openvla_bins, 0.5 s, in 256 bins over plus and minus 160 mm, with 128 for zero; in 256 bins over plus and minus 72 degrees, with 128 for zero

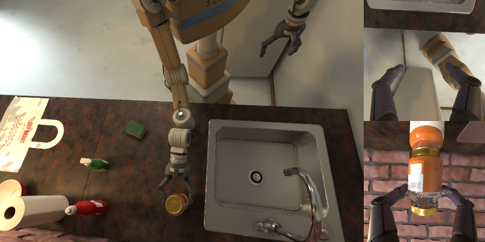R -22 294 654, -7 100 1, 99 7 -14, 67, tips 0 -41 145, 0 43 147. L 372 -267 709, 10 37 92, -99 2 10, 90, tips 0 54 146, 0 -53 147. Camera 879, -10 -37 -92

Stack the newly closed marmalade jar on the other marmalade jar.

130 102 128 128 128 128 215 128 111 128 128 143 128 128 128 128 128 128 128 182 128 128 128 128 128 128
